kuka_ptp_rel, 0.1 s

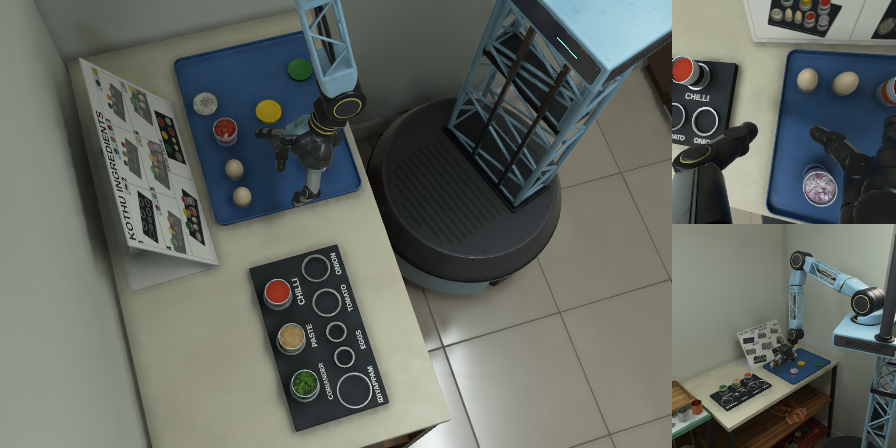R joints 21 67 12 123 3 -34 83, 618 -65 100, 44 2 -90, -23 -96 -13, 70, tips 0 -48 176, 30 125 157, 0 46 178, -30 125 157. Torso joints 826. Camera 1029 518 1702, -25 -26 -93, -81 59 6

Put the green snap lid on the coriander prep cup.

PTP_REL {A1 2.05, A2 -0.39, A3 -0.62, A4 0.44, A5 -1.21, A6 2.02, A7 0.93}
GRIP(71.3)
